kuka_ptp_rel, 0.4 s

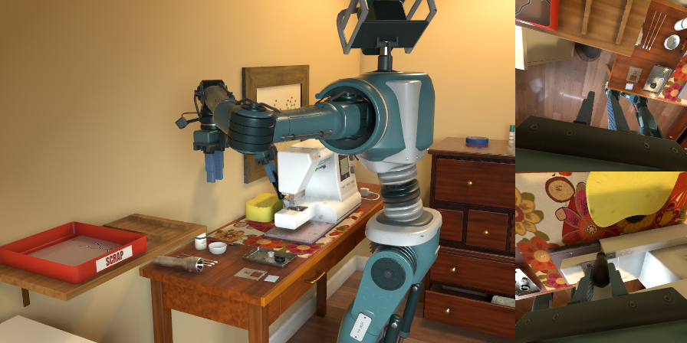R joints 81 35 -93 63 -93 98 -157, 519 -300 947, -29 -15 -94, 11 -99 13, 25. L joints 91 77 -79 123 96 -99 46, 358 328 1095, 1 0 -100, 1 -100 0, 24. Torso joints 470. Base. Camera -365 1397 1382, 48 -85 -21, -87 -49 -2

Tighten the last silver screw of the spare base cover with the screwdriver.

R: PTP_REL {A1 0.43, A2 0.12, A3 -0.81, A4 0.06, A5 0.55, A6 -0.32, A7 46.71}
R: GRIP(0.3)
L: PTP_REL {A1 -0.08, A2 0.03, A3 -0.06, A4 0.02, A5 -0.09, A6 0.11, A7 -0.02}
L: GRIP(24.8)
